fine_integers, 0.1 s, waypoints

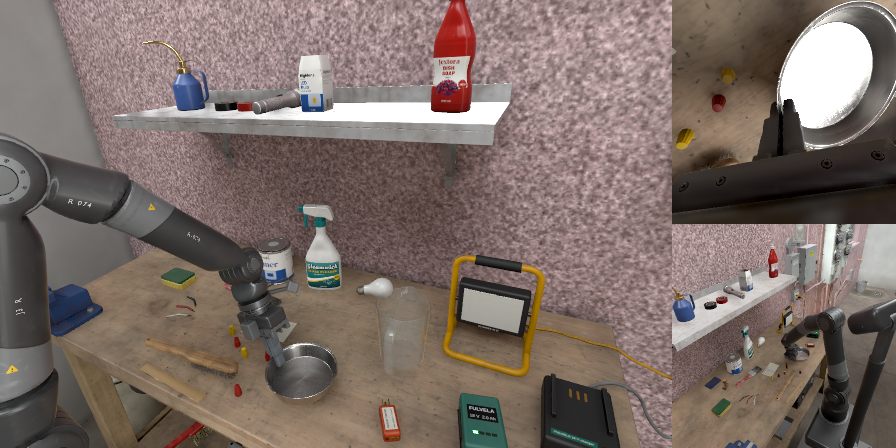R 416 -186 52, -6 -32 -95, -16 -93 33, 2. Camera -45 -604 635, 80 44 -41, 46 -89 -5
41640,-18579,5171,27995,-2422,-431,230

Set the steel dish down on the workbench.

41472,-18384,3724,27984,-2410,-419,0
